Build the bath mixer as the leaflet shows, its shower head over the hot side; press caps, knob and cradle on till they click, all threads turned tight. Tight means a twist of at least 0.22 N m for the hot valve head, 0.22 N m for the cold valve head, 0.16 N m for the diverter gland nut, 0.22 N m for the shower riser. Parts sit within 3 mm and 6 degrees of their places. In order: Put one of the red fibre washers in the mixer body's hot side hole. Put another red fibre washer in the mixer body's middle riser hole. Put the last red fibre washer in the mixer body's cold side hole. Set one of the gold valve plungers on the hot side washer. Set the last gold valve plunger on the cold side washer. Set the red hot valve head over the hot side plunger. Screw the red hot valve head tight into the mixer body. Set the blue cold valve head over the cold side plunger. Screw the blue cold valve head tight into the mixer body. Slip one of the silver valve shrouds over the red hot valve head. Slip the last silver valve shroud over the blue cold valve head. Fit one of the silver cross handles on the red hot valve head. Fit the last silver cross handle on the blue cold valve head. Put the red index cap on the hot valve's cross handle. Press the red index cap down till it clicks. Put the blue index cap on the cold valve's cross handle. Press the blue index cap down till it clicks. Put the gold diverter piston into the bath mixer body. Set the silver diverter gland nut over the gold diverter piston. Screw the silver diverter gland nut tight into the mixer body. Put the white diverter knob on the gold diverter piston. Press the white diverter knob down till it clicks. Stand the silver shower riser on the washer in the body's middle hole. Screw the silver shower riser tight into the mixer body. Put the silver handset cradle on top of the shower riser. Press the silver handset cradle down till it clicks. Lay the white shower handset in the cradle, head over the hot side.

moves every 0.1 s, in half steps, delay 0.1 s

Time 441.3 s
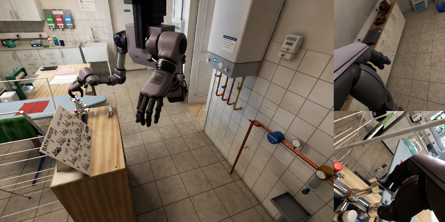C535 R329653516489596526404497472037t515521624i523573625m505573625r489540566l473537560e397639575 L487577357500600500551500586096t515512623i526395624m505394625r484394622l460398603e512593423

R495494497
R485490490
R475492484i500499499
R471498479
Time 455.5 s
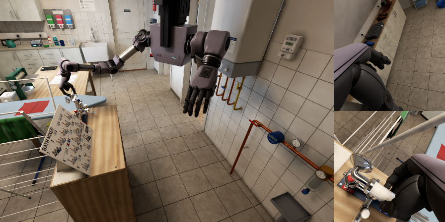C535 R323648512541591509415542469018t515530624i522564625m505564626r488542556l472540551e391610560 L525576371500600500552500586096t515512623i526395624m505394625r484394622l460398603e551593437

R500524500
R500522500
R500514500
hold
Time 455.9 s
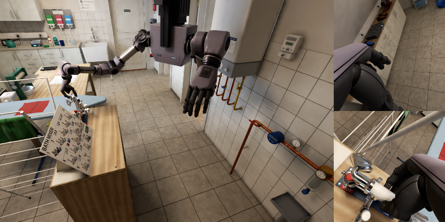C535 R323652512541591510415542469018t515530624i522564625m505564626r488542556l472540551e391611559 L525576371500600500552500586096t515512623i526395624m505394625r484394622l460398603e551593437

hold
hold
R502500499t502517495i499491497m500491496
Rt501500500i500499500m500499500
Rt500499500i500501500m500501500
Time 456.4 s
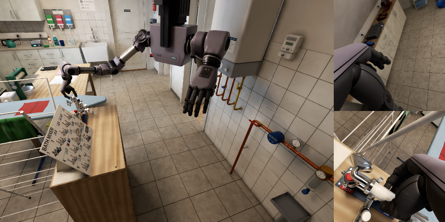C535 R323653512541591509415542469019t515530624i522564625m505564626r488542556l472540551e392611560 L525576371500600500552500586096t515512623i526395624m505394625r484394622l460398603e551593437

hold
Rt500500499i500501500m500501500
R500500500499500502500i500501500
R502500501494500514500t500495500i500505500m500505500
